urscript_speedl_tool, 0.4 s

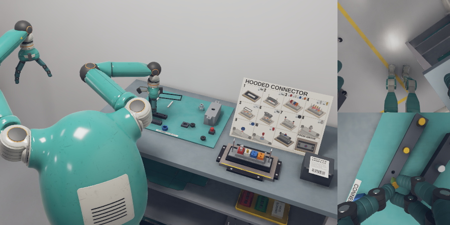R -46 949 1466, 0 100 1, -11 -1 99, 0, tips 0 -7 145, 12 11 147, -12 1 144. L -613 758 1429, 0 100 0, 89 0 46, 126, tips 0 75 145, 12 -74 147, -12 -74 147. Base. Camera 1031, 2 55 84, 100 -4 0

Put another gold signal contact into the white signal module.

speedl(in_tool([-0.103, -0.048, -0.121, -0.01, 0.00, -0.01]), a=5) # right
rq_move(255) # right
set_thumb([0.000, 0.000, 0.000]) # right
set_index([0.000, 0.000, 0.000]) # right
set_middle([0.000, 0.000, 0.000]) # right
speedl(in_tool([0.000, 0.000, 0.000, 0.00, 0.00, 0.00]), a=5) # left
rq_move(0) # left
set_thumb([0.000, 0.000, 0.000]) # left
set_index([0.000, 0.000, 0.000]) # left
set_middle([0.000, 0.000, 0.000]) # left
set_base([0.000, 0.000, 0.000])
